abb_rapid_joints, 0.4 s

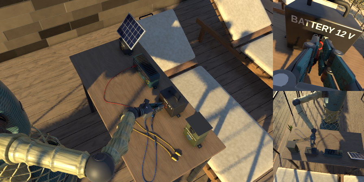R joints 104 49 47 102 0 46 117, 936 -321 64, 94 -3 -35, -3 -100 0, 11. Torso joints 646. Base. Camera 411 -889 1277, 31 50 -81, 86 -51 1
MoveAbsJ [104.0,48.7,47.2,102.1,0.4,46.5,117.1], vmax, fine, tool0;
g_MoveTo 11.1;
Set_torso [646.0];
Set_base [0.0,0.0,0.0];

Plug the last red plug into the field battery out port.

MoveAbsJ [103.5,47.5,47.5,99.8,1.0,45.2,117.1], vmax, fine, tool0;
g_MoveTo 0.3;
Set_base [0.2,0.0,0.0];
